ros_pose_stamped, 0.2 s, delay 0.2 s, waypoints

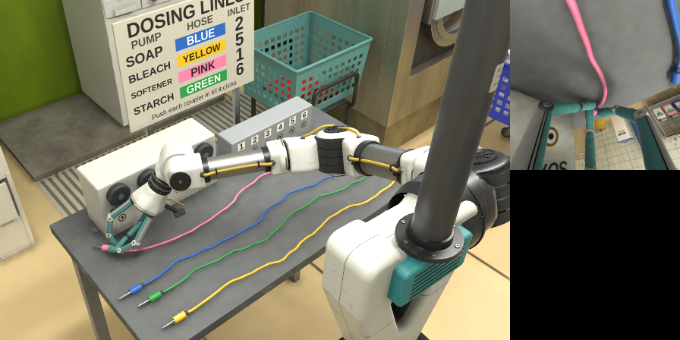R 655 218 8, 14 60 -79, -51 73 46, 8, tips 0 -4 194, -7 15 194, -7 -8 193. Base. Camera -304 490 1024, 63 -46 -63, -59 -81 0
pose: {position: {x: 0.6549, y: 0.2183, z: 0.0084}, orientation: {x: -0.229, y: 0.917, z: 0.290, w: 0.152}}
gripper: {position: 0.0083}
thumb: {thumb_x: 0.0000, thumb_y: -0.0044, thumb_z: 0.1938}
index: {index_x: -0.0066, index_y: 0.0153, index_z: 0.1938}
middle: {middle_x: -0.0066, middle_y: -0.0082, middle_z: 0.1930}
base: {forward: 0.0000, left: 0.0000, turn_left: 0.000}

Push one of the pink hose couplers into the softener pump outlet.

pose: {position: {x: 0.6297, y: 0.2165, z: 0.0058}, orientation: {x: -0.224, y: 0.919, z: 0.288, w: 0.150}}
gripper: {position: 0.0163}
thumb: {thumb_x: 0.0000, thumb_y: 0.0077, thumb_z: 0.1908}
index: {index_x: -0.0158, index_y: -0.0072, index_z: 0.1862}
middle: {middle_x: 0.0135, middle_y: -0.0087, middle_z: 0.1869}
base: {forward: 0.0000, left: 0.0004, turn_left: 0.000}
